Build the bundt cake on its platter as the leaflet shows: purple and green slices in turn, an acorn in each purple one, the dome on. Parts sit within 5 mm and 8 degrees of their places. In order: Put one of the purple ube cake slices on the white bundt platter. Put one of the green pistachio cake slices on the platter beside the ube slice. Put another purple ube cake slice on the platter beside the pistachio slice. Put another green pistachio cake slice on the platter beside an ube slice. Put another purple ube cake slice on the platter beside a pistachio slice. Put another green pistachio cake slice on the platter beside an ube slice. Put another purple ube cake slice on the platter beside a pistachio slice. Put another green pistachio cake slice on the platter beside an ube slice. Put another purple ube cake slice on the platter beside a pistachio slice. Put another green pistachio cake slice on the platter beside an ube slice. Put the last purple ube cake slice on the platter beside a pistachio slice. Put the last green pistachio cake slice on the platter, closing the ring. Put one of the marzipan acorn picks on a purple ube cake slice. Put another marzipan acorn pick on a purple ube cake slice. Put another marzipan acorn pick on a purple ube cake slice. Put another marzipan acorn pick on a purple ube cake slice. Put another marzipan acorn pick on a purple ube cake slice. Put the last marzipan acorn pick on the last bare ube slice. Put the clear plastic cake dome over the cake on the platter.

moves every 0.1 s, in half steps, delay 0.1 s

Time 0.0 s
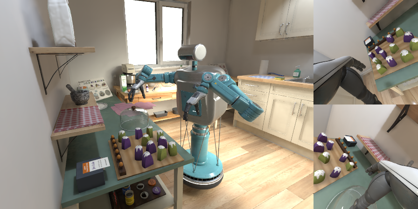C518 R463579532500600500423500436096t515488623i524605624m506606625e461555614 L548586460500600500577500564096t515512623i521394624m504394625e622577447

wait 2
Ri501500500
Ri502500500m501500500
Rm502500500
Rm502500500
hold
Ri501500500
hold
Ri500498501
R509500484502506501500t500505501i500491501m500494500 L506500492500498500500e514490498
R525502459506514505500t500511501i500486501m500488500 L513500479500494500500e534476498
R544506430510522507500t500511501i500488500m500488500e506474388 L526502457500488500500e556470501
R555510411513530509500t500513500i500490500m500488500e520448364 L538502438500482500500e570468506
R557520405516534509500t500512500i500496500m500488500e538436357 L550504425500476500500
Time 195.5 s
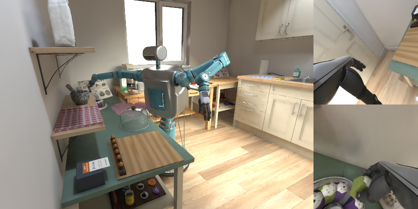C518 R306606677500600500401500511039t515519625i524574625m507574625e401550687 L567589468500600500496500600096t515512623i521394624m504394625e615515541

hold
hold
hold
R500514500t499510498i500496500
R500534500502498501500
R502552501
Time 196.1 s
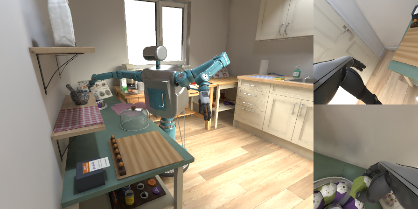C518 R306608677500600500401500512039t515519624i524574625m507574625e401551687 L567589468500600500496500600096t515512623i521394624m504394625e615515541

R503562500500500500500
R506566499
R508562499
R507544500
R503528500t501507499i499497500m500497500
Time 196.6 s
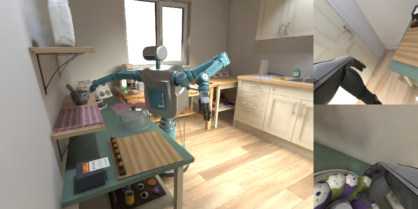C518 R307623677500600501401499511039t514520624i524574625m507574625e399553685 L567589468500600500496500600096t515512623i521394624m504394625e615515541

R502514501t500502500i500499500m500499500
R500506500t500499500i500501500m500501500
Rt500499500i500501500
Rt500498500i500502500m500502500
Rt500498500i500502500m500502500
Rt500494500i500506500m500506500
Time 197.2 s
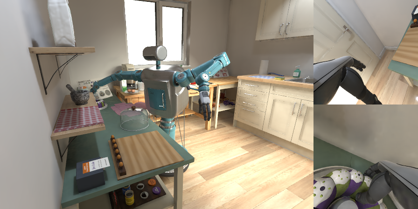C518 R307627677499600501401499511045t514517624i524577626m507577625e399554684 L567589468500600500496500600096t515512623i521394624m504394625e615515541

Rt501493500m500506500
Rt501495500m500504500
R500496500t501499500m500501500
R500480500t501498500i500503500m500502500
R503460500
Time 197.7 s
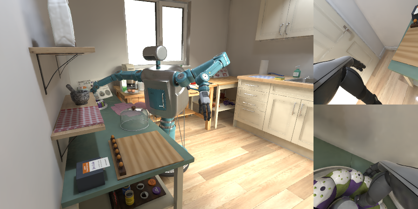C518 R307626677500600501401500511056t515511624i524582626m507582625e399553685 L567589468500600500496500600096t515512623i521394624m504394625e615515541

R511440495500498500500t500498500
R524428488500496500500
R545434476500492500500e545476548
R565450466498488499500
R569470454498490499500
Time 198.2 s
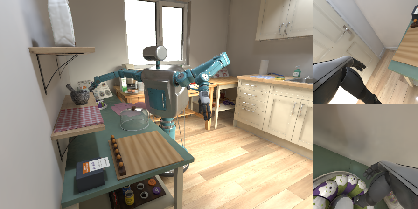C518 R316609672499600500400499506060t515509624i524584626m507584625e408547695 L567589468500600500496500600096t515512623i521394624m504394625e615515541

R562486446498494499500
R541496448500498497500
R518500459500502497500
R505502476
R502502491
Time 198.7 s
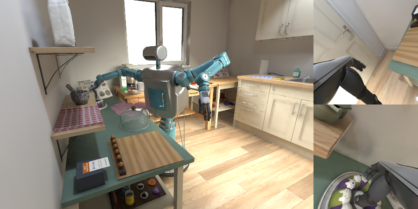C518 R325607661499600500400499504060t515509624i524584626m507584625e412545698 L567589468500600500496500600096t515512623i521394624m504394625e615515541

hold
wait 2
Rt500498500i499503500m499496498
Rt500491501i496511501m498481489
Rt500484500i495514500m499463469
Rt500482499i494517498m500466460
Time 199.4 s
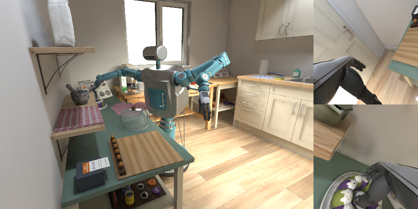C518 R326608661500600500400500504063t515504625i522592627m505571619e411545697 L567589468500600500496500600096t515512623i521394624m504394625e615515541

Rt500487498i494511497m502480462
hold
hold
Rm500500497
hold
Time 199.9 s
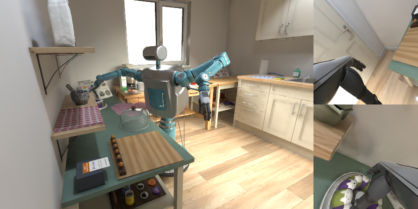C518 R326608661500600500400500504069t515488623i515602625m507543576e411545697 L567589468500600500496500600096t515512623i521394624m504394625e615515541

hold
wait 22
R520500493500498500500t500506501i500498500
R546500484t500512501i500492500
R575500476500496500500t500516501i500489500e539492528
R592500469500494500500t500513500
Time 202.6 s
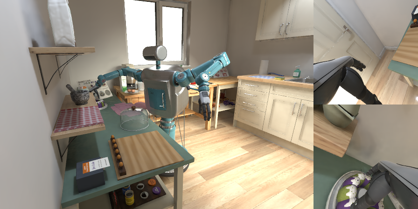C518 R335608658500600500400500502054t515499624i515593626m506543575e416544701 L567589468500600500496500600096t515512623i521394624m504394625e615515541

R600500464500494500500t500512500i500491499
R602502463501494498500t500513500i500488500
R595500451500492497500t500513500i500487500
R583502437498490499500t500511500i500488500
R559506419498488499500t500509500i500490500e477514488
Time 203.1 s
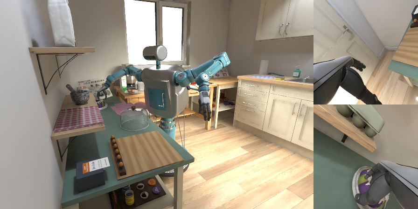C518 R358608648499600500400499496030t515516624i515578625m506543575e425541706 L567589468500600500496500600096t515512623i521394624m504394625e615515541

R534512406501488498500t500503500i500495500
R512524422501490498500t500502500i500496500
R505534449t500498500i500499500
R502524477498498499500t500503499i500495499m500500499
R500508493t500502500i500499500m500501500
